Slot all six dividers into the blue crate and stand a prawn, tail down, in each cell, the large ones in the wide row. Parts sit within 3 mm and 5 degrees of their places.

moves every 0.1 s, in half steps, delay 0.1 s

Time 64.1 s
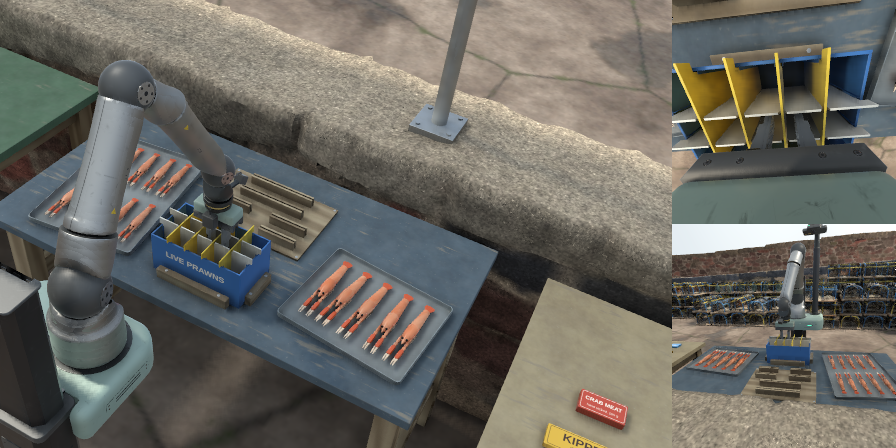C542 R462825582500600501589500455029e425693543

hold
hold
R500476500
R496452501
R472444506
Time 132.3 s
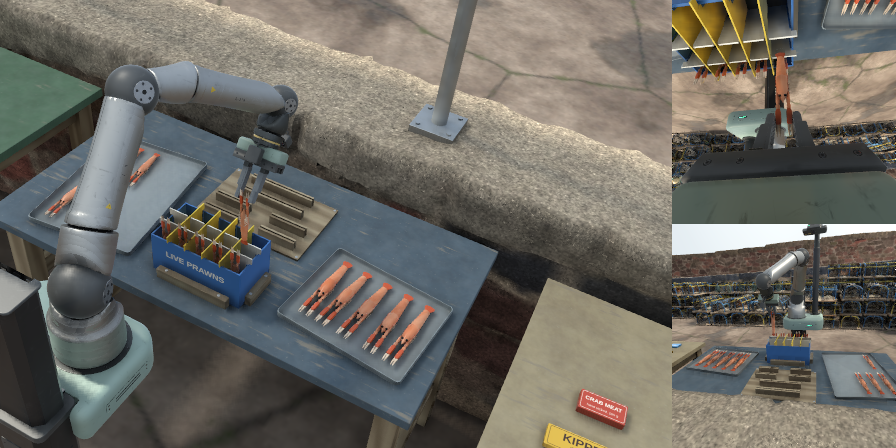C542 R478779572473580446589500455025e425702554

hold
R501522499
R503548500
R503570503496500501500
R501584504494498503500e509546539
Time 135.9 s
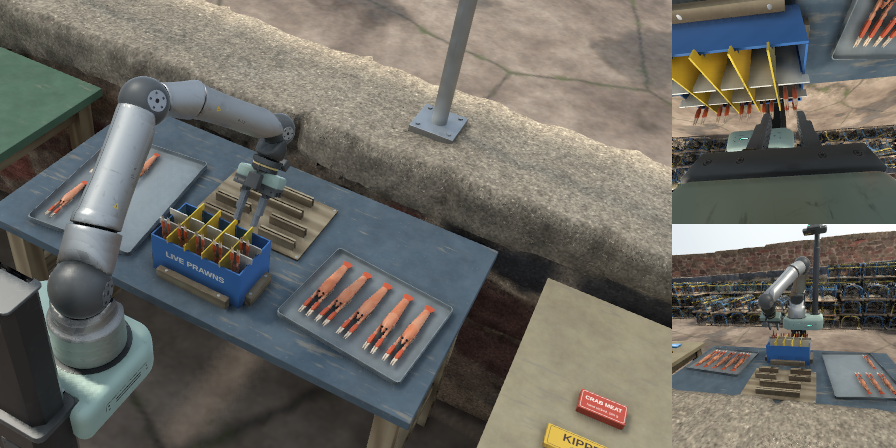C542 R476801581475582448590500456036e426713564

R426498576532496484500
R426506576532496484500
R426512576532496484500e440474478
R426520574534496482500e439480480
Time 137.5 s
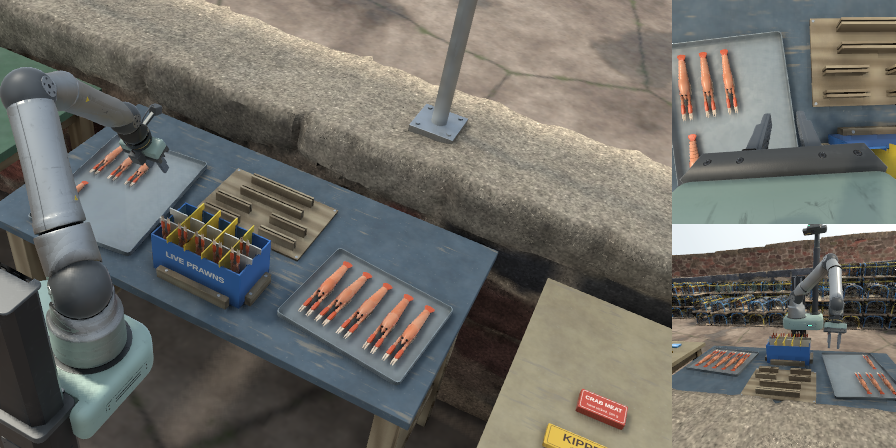C542 R412819644524588540591493460036e373711555

R432544562537494491500
R436550561535492495500
R443554553531488497500
R455552540524490498500
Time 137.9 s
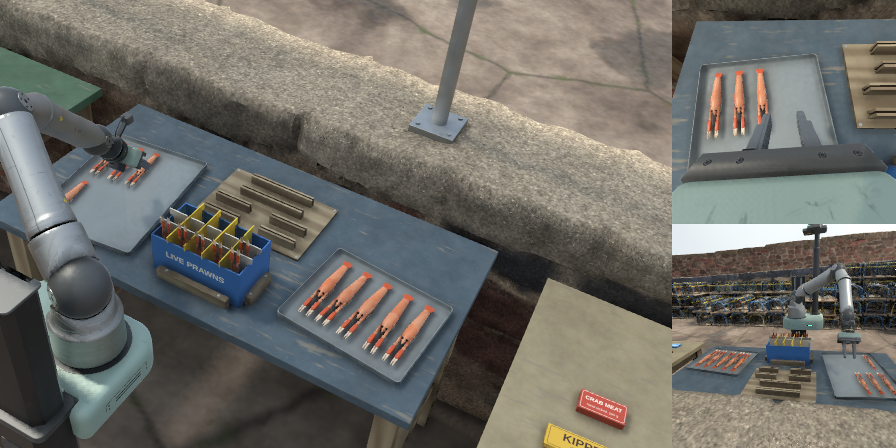C542 R397829658528573563593497463036e361725558

R469548526514494500500
R485536513
R497520506503498500500
hold
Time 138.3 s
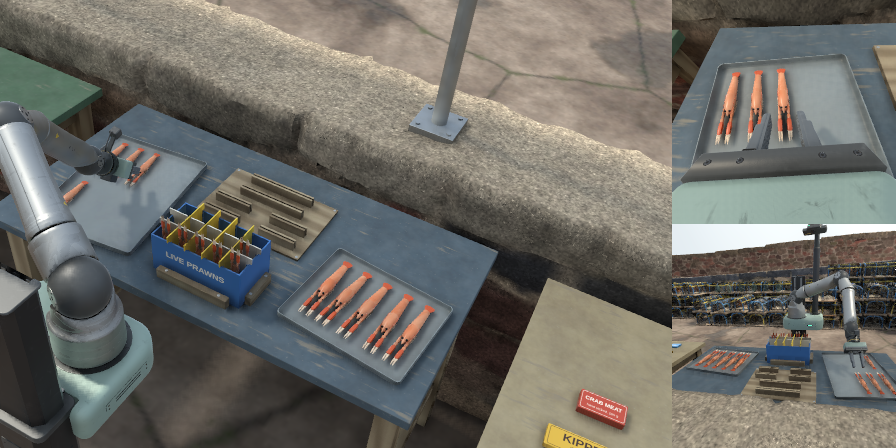C542 R390839664525565572595500467036e358736562

hold
hold
hold
hold
R500518500
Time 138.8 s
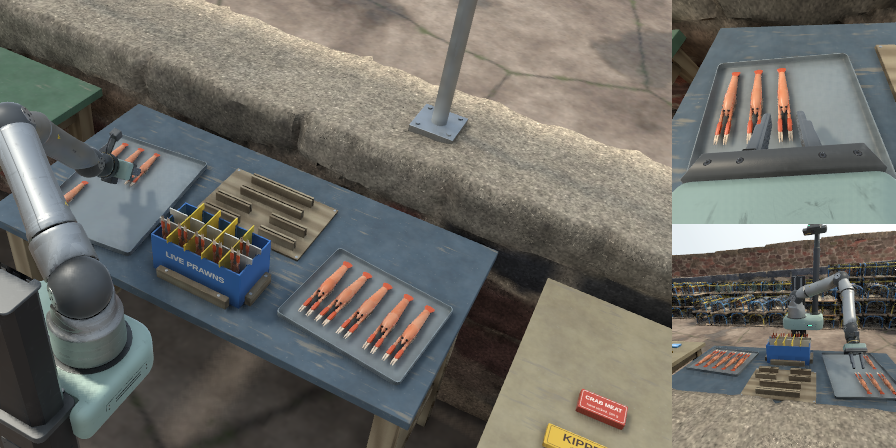C542 R390840665525564573595500468036e359736562

R500534500
R499540501
R500536500
R500528500
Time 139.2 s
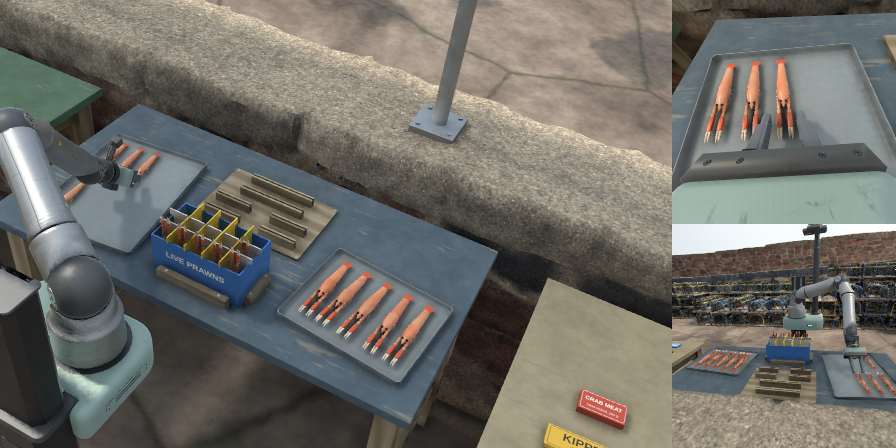C542 R389847665525564573595500468036e358740564

R500516500
hold
hold
R500500500500500500495
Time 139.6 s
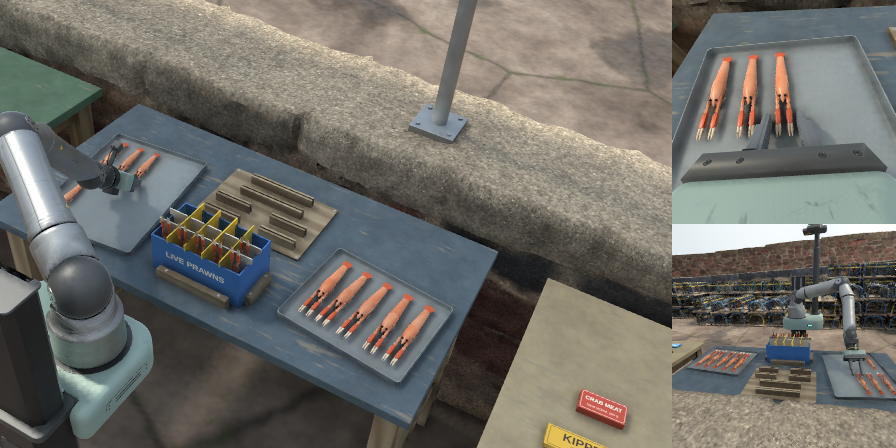C542 R390850665525564573595500468036e358743565

hold
hold
R500500500500500500495
hold
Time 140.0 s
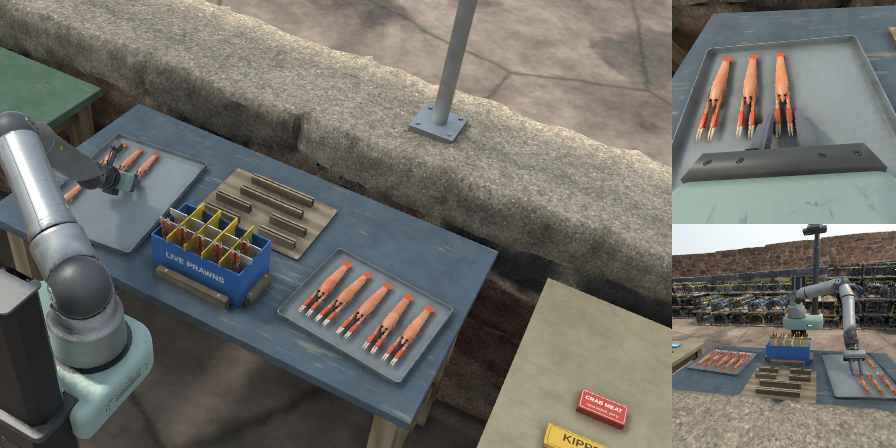C542 R390850665525564573595500468026e358743565

R500500500500500500495
hold
hold
R500500500500500500505
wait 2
R501476499
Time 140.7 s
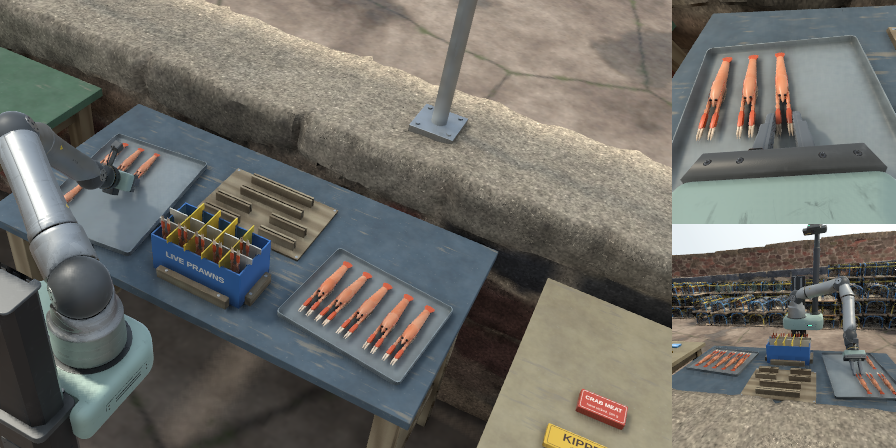C542 R390850665525564573595500468025e358743565

R506450494
R518426481499500501500
R532416470496500501500
R542416460486500506500
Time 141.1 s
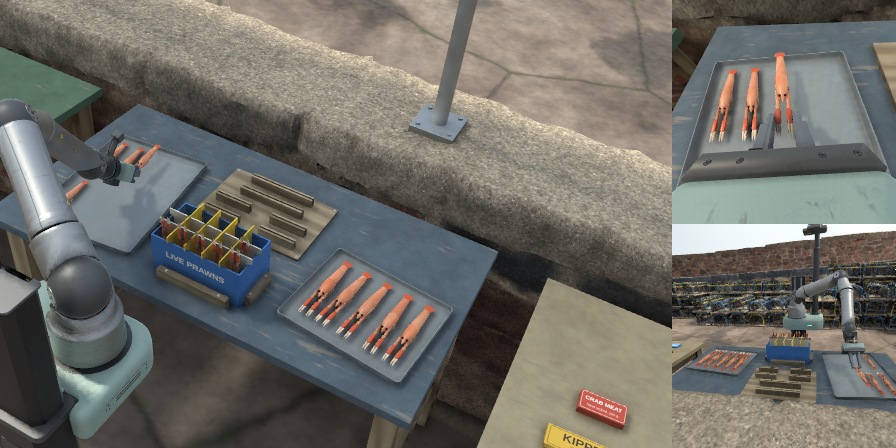C542 R392838662524565572595500468025e361734563

R544424451475502509500
R549428447468504513500
R550432442466504515500
R554436441465502513500
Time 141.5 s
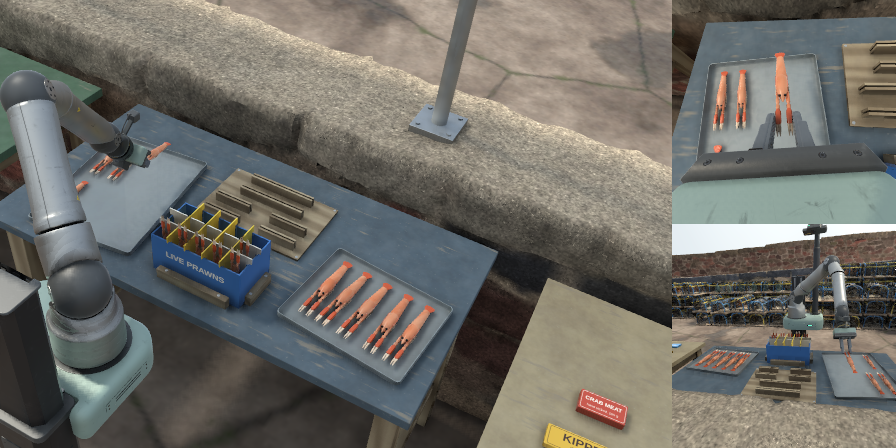C542 R402821651519579559594502466025e374712556

R555438440465502513500
R555438437465504513500e550454465
R557440435465504513500e542464468
R557442435465504513500e543470475
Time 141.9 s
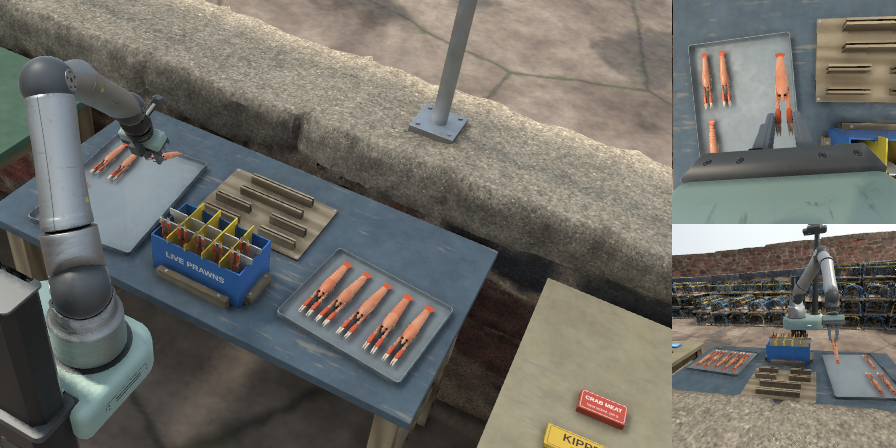C542 R414807637512593536593502464025e388698548

R558444434464504515500e543474481
R561444434463504515500e541482487
R560446432465502513500e538488489
R561446431466502515500e537492494
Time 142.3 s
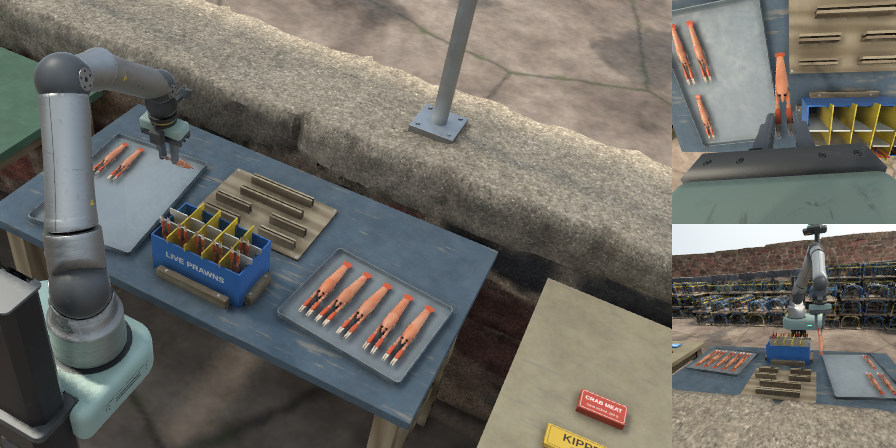C542 R427794623502599511592502461025e397692543

R562448430465504513500
R562450430465504513500
R564452428464504515500
R567454428464502515500
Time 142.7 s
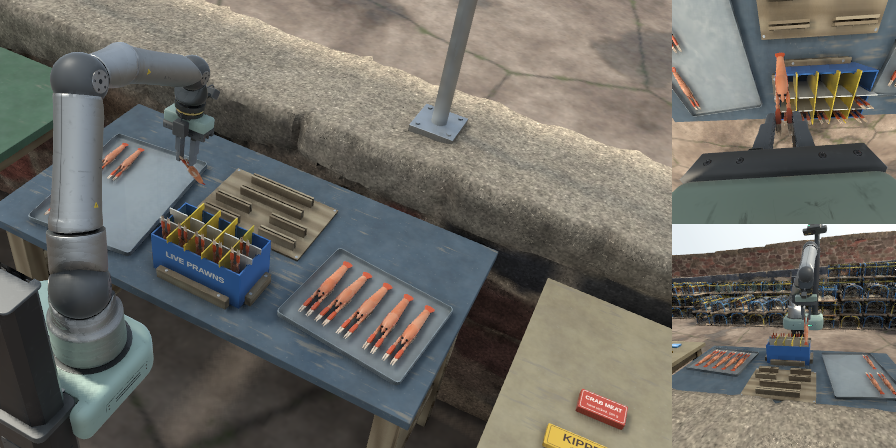C542 R440783607491599485591502459025e405691542

R568458427465502513500
R566462425465504513500
R568470424465504513500
R567490428468502513500
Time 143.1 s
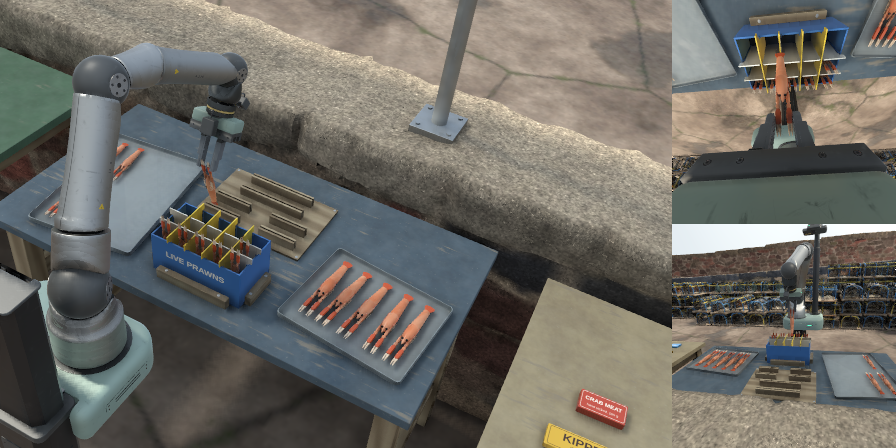C542 R455774590480590461590500456025e414693544

R560510435472502512500e533528532
R540524458482502507500
R519530480492500503500
R505524491
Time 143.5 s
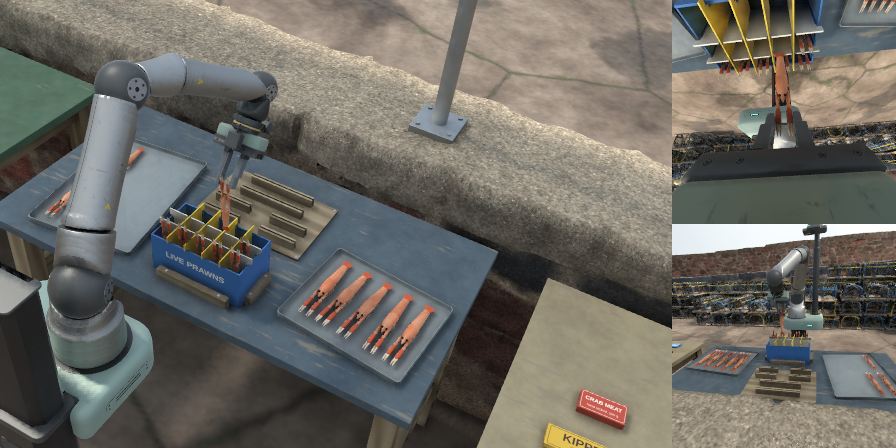C542 R466776579473580446589499455025e421698550

R501514499
R500506500
hold
hold
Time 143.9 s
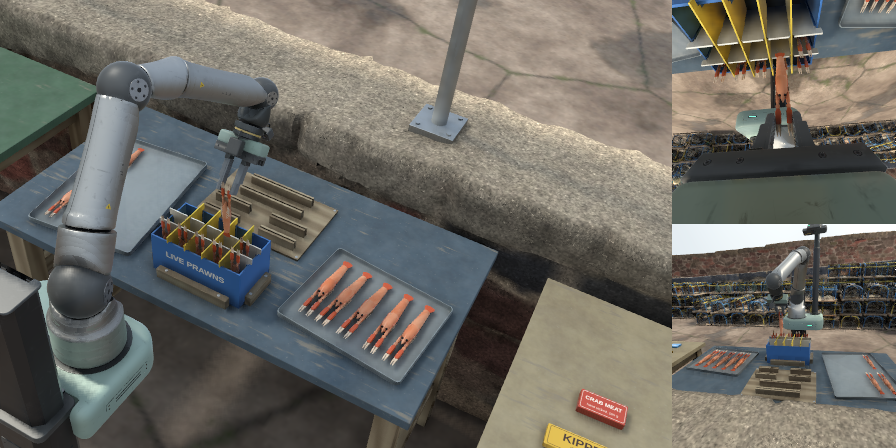C542 R467779578474580446589499455025e422699552

hold
hold
R501522501
R501548501
R501570501496500501500
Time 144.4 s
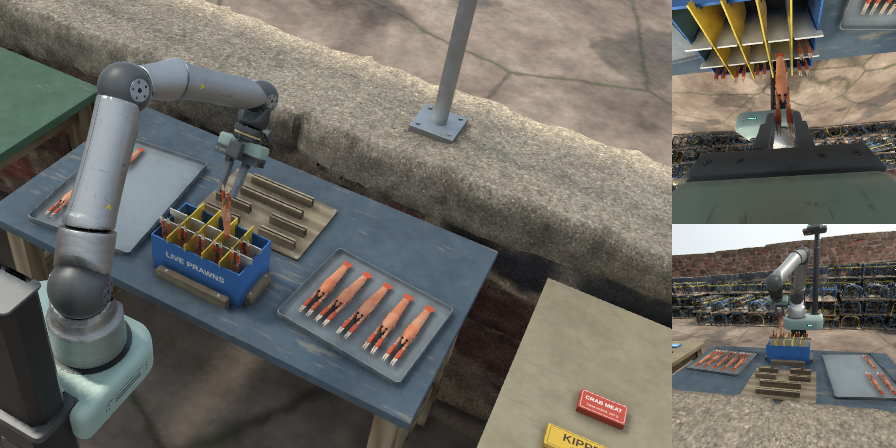C542 R467783578474580446589499455025e422699552

R501582501494500503500
R501590504
R501592504e508546538
R501584501
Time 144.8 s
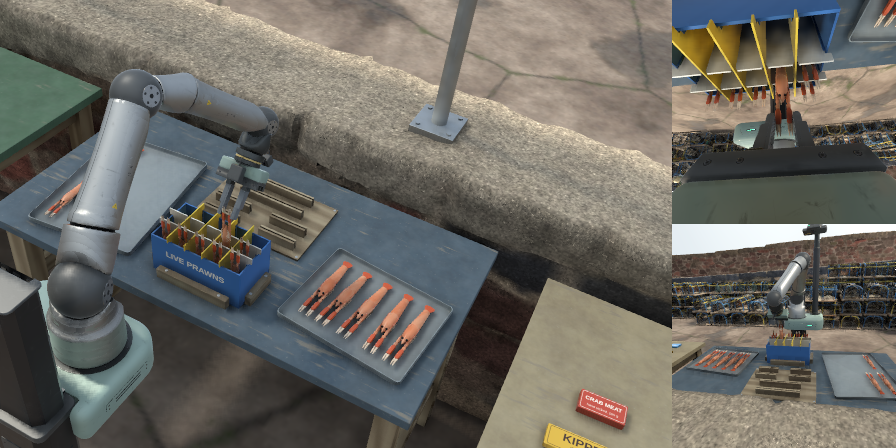C542 R467801579472578443589499455025e425708560

R500570500
R500548500
R500530500
R501518501
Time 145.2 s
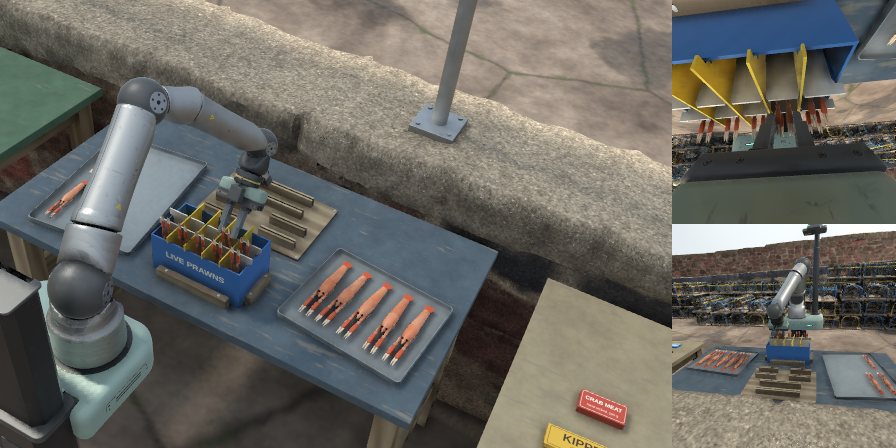C542 R467815579472578443589499455025e426715565

R500508500
hold
hold
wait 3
R500502500500500500511
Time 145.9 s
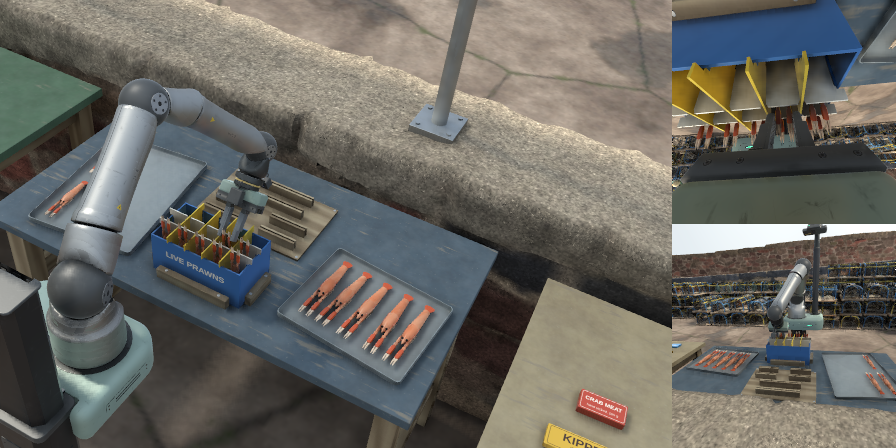C542 R467816579473578444589499455025e427717566

hold
hold
hold
hold
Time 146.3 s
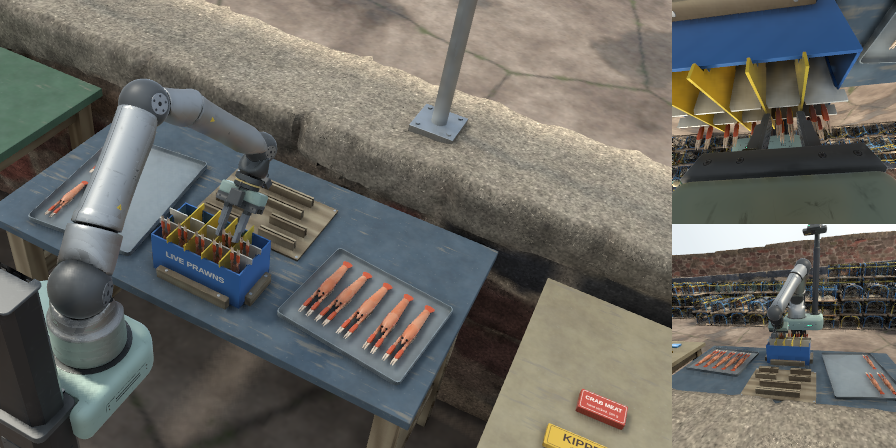C542 R467817579473578444589499455036e427717566

hold
hold
hold
hold
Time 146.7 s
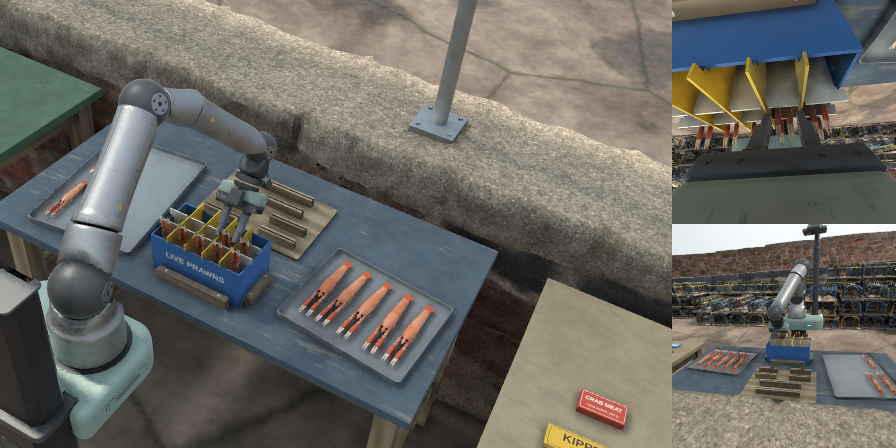C542 R467817579473578444589499455036e427717566

hold
R503474508
R507446518
R505424521504500499500
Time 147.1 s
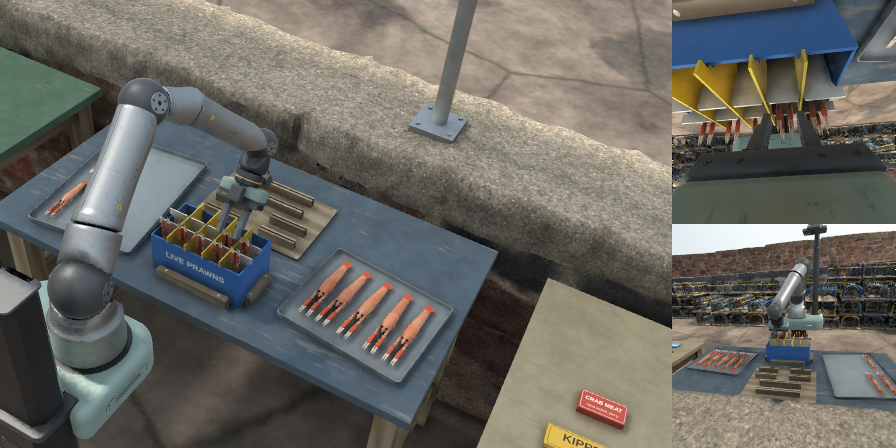C542 R467813580473578444589499455036e427716566

R498412523510500496500
R475414529521500493500e462436453
R451426536531498488500
R427448541535498487500
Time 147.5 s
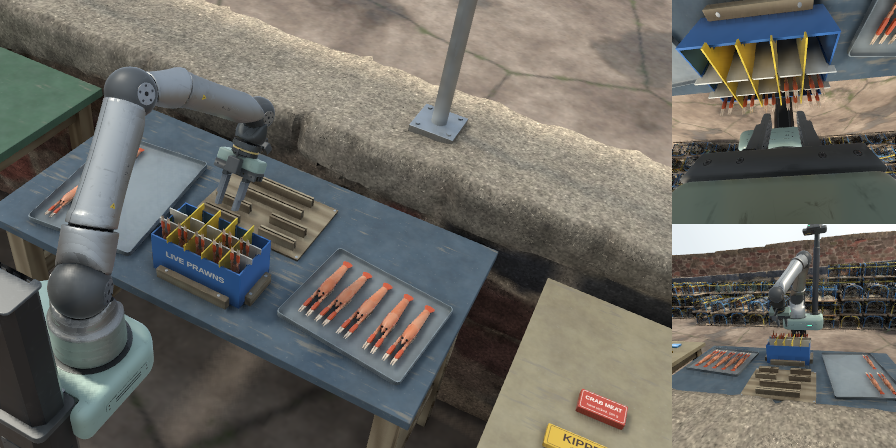C542 R464795586476585454589500455036e423706558

R413470541535500489500
R406492543537500491500
R403506540538500492500
R403516537538500492500
